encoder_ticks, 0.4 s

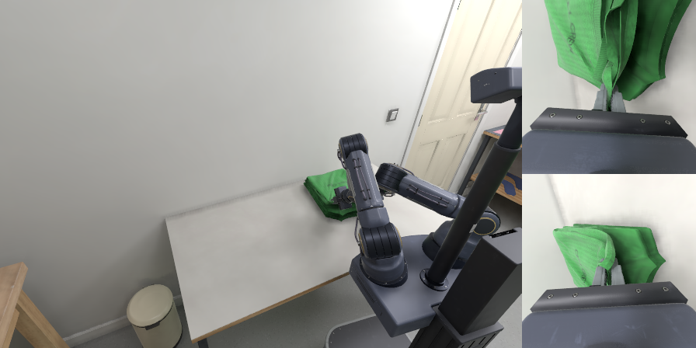R joints -59 88 -68 114 141 39 -4, 554 -114 103, 68 3 -73, -73 -3 -68, 8. L joints -19 56 -2 112 -132 37 52, 545 72 103, 68 3 -73, -73 -3 -68, 7. Torso joints 591. Base. Camera -439 741 1016, 81 -22 -55, -26 -96 -1
1378,3044,1272,3340,3655,2491,2002,8,1832,2687,2023,3319,543,2474,2640,7,591,0,0,2048

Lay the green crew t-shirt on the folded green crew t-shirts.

1378,3045,1273,3339,3656,2490,2002,23,1833,2688,2023,3318,542,2474,2640,22,591,0,0,2048
